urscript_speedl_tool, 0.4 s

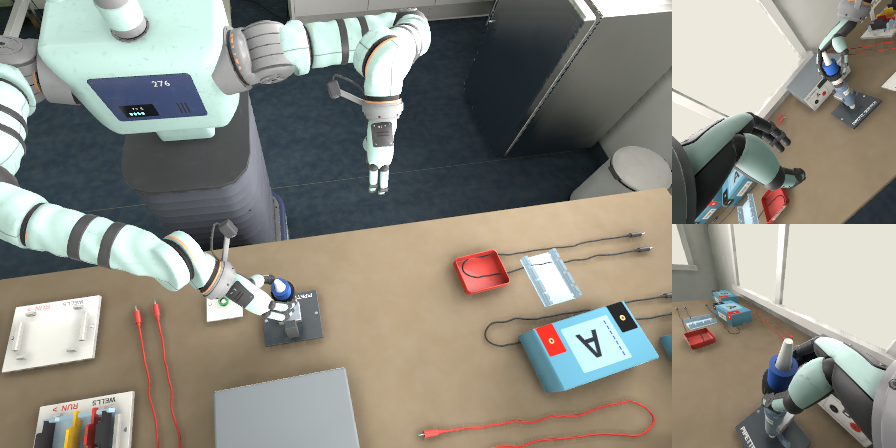R -78 677 208, 50 79 36, 59 0 -81, 36, tips 13 14 105, 18 62 105, 4 64 105. L 82 576 397, 0 100 0, -12 0 99, 35, tips 13 -16 104, 18 -64 105, 4 -63 105. Base. Camera 875, 2 89 46, 100 -3 0

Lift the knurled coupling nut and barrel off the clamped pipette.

speedl(in_tool([0.019, -0.050, -0.133, 0.00, 0.00, 0.00]), a=5) # right
rq_move(189) # right
set_thumb([0.000, 0.002, -0.002]) # right
set_index([0.000, 0.000, 0.000]) # right
set_middle([0.000, 0.000, 0.000]) # right
speedl(in_tool([0.115, -0.108, 0.038, 0.00, 0.00, 0.00]), a=5) # left
rq_move(143) # left
set_thumb([0.000, 0.000, 0.000]) # left
set_index([0.000, 0.000, 0.000]) # left
set_middle([0.000, 0.000, 0.000]) # left
set_base([0.000, 0.000, 0.000])
